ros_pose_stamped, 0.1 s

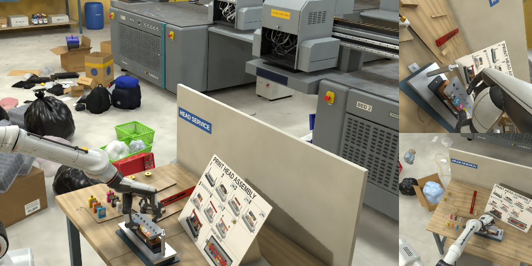R 578 -24 91, 12 -47 -87, 96 27 -1, 31, tips 22 31 159, 23 102 160, 9 64 89, -15 61 79, -31 59 72. Base. Camera 229 -1426 1055, 33 86 -39, 94 -35 3
pose: {position: {x: 0.5776, y: -0.0241, z: 0.0906}, orientation: {x: 0.585, y: 0.771, z: -0.157, w: 0.198}}
gripper: {position: 0.0310}
thumb: {thumb_x: 0.0223, thumb_y: 0.0307, thumb_z: 0.1586}
index: {index_x: 0.0227, index_y: 0.1017, index_z: 0.1598}
middle: {middle_x: 0.0091, middle_y: 0.0643, middle_z: 0.0892}
ring: {ring_x: -0.0146, ring_y: 0.0610, ring_z: 0.0794}
little: {little_x: -0.0313, little_y: 0.0595, little_z: 0.0723}
base: {forward: 0.0000, left: 0.0000, turn_left: 0.000}

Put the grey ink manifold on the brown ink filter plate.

pose: {position: {x: 0.5771, y: -0.0237, z: 0.0860}, orientation: {x: 0.585, y: 0.771, z: -0.156, w: 0.197}}
gripper: {position: 0.0156}
thumb: {thumb_x: 0.0233, thumb_y: 0.0428, thumb_z: 0.1557}
index: {index_x: 0.0244, index_y: 0.0900, index_z: 0.1568}
middle: {middle_x: 0.0092, middle_y: 0.0640, middle_z: 0.0890}
ring: {ring_x: -0.0150, ring_y: 0.0615, ring_z: 0.0790}
little: {little_x: -0.0305, little_y: 0.0590, little_z: 0.0728}
base: {forward: 0.0001, left: 0.0000, turn_left: 0.000}
